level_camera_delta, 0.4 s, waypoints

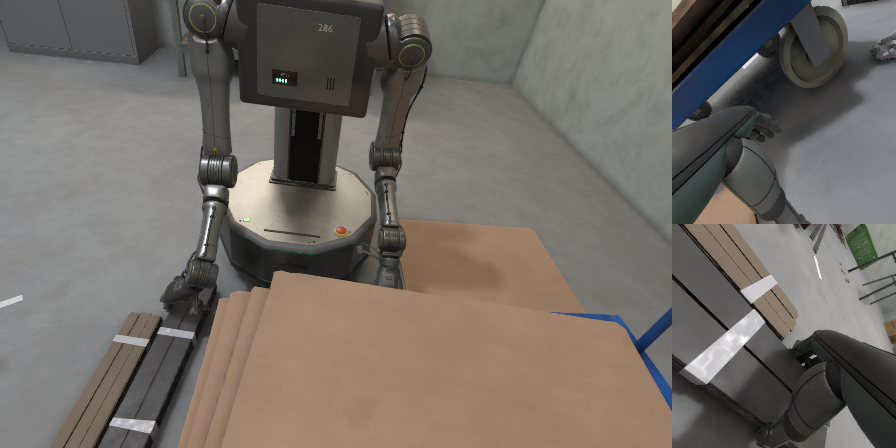R -356 1088 826, 17 95 27, -98 15 8, 101, tips 20 -3 148, 26 116 149, 5 115 149, -14 113 144, -33 112 128. L 255 1025 819, 4 100 -4, 5 4 100, 114, tips 18 20 143, 25 -132 144, 5 -132 145, -15 -133 141, -33 -130 117. Camera 1125, 7 63 77, 99 -12 0

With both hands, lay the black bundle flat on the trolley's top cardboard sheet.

R476503587500490500486t499529501i498482502m499492500r500494501l500500500 L500500500t500499500i500500499m500500500r500500500l500499500
